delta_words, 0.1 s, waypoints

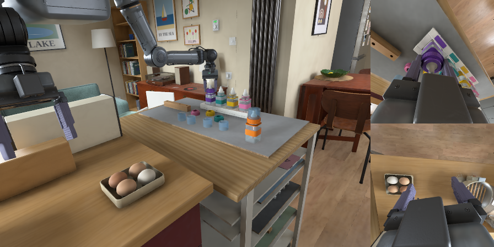R -274 157 351, 23 94 -25, -55 -9 -83, 94. L 137 309 1320, -1 100 0, 99 1 -17, 52. Base. Camera 436, -3 37 93, 100 7 0

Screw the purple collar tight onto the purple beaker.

R right 0 tipaway 1 L down 2 cw 27 close 6 B500500500
